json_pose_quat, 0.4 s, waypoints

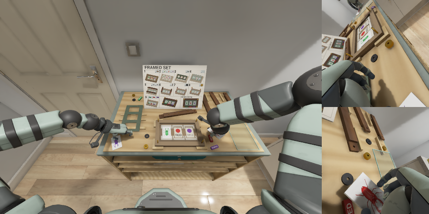R 437 -307 914, 0 0 -100, 54 -84 0, 30, tips 14 11 91, 13 69 92, 6 38 53, -8 35 48. L 415 206 900, 0 1 -100, -33 94 1, 39, tips 13 -4 96, 13 -74 98, 6 -36 62, -9 -34 56. Base. Head 0 47. Camera 134 2 1450, 68 0 -73, 0 -100 0
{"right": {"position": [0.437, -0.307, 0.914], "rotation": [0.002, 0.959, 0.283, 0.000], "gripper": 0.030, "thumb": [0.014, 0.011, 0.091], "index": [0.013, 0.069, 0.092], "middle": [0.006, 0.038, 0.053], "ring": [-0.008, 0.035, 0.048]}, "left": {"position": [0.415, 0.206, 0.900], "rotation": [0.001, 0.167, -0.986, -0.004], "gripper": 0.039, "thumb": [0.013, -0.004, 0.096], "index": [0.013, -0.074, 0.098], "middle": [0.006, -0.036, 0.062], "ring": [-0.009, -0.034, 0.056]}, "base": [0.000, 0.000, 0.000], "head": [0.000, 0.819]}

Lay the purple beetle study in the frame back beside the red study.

{"right": {"position": [0.445, -0.249, 0.914], "rotation": [-0.004, 0.795, 0.607, 0.001], "gripper": 0.014, "thumb": [0.013, 0.015, 0.090], "index": [0.014, 0.063, 0.091], "ring": [-0.008, 0.036, 0.047]}, "left": {"position": [0.404, 0.258, 0.898], "rotation": [0.001, 0.202, -0.979, -0.001], "thumb": [0.013, -0.004, 0.097], "ring": [-0.009, -0.034, 0.055]}}
